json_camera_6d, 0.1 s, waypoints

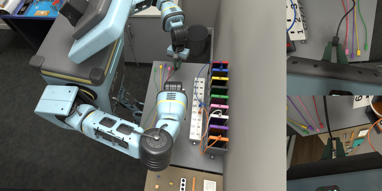R 138 157 896, 6 87 48, 97 5 -22, 11. L 196 -167 1109, 8 66 74, -87 -32 38, 14. Base. Camera 1025, -16 -47 -87
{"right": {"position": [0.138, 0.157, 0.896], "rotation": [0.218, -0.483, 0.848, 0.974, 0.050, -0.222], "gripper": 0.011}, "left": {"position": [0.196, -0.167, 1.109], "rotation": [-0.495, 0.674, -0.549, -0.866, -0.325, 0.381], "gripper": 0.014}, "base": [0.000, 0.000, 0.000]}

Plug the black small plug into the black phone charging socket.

{"right": {"position": [0.169, 0.089, 0.894], "rotation": [0.207, -0.675, 0.708, 0.971, 0.055, -0.232], "gripper": 0.000}, "left": {"position": [0.197, -0.135, 1.096], "rotation": [-0.463, 0.579, -0.671, -0.886, -0.280, 0.370], "gripper": 0.000}, "base": [0.000, 0.000, 0.000]}
